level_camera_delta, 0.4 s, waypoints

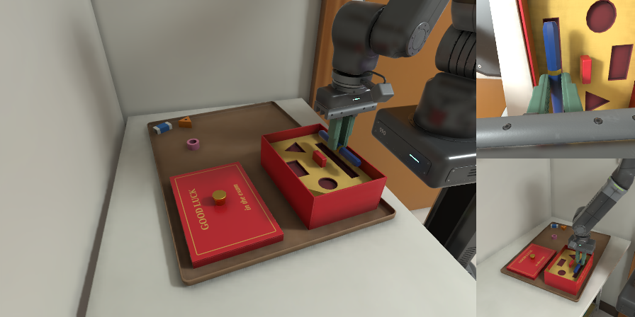R 202 332 523, 0 100 0, -94 0 -34, 15. Base. Camera 433, -1 58 82, 100 2 0

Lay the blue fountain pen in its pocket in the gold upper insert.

R501527500500500500510
